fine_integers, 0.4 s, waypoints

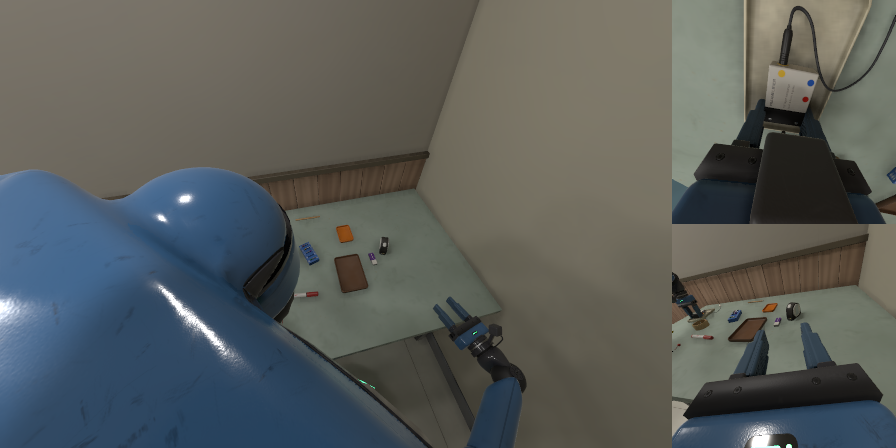R 532 23 151, 28 96 -9, 96 -28 -1, 47. L 116 738 27, 0 1 -100, 95 -30 0, 49. Base. Camera 83 58 885, 44 48 -76, 74 -67 0
53233,2288,15138,-14962,-11166,-13546,4651,11561,73819,2732,-25308,-18499,-44,4907,0,0,0

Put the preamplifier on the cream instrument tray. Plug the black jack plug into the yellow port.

53260,2264,15113,-14959,-11163,-13547,4652,11546,73800,1875,-25302,-18492,-56,3947,-5,2,1
